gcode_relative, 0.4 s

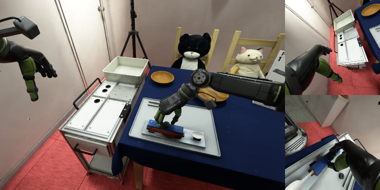R 444 -158 76, -1 -1 -100, -6 100 -1, 30, tips 16 24 124, 24 70 126, 6 70 125, -10 41 66, -22 40 59. L 461 242 296, 0 0 -100, -100 0 0, 96, tips 15 12 123, 21 -106 124, 4 -106 125, -13 -107 122, -28 -104 102. Base. Camera 106 -11 517, 77 -9 -63, -12 -99 0

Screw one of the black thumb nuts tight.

T1 G91 G1 X-0.1 Y0.9 Z-0.2 A0.4 B0.3 C47.5 S30.7
T1 M100 (thumb) -1.1 -0.9 0.0
T2 G91 G1 X0.3 Y0.1 Z-0.2
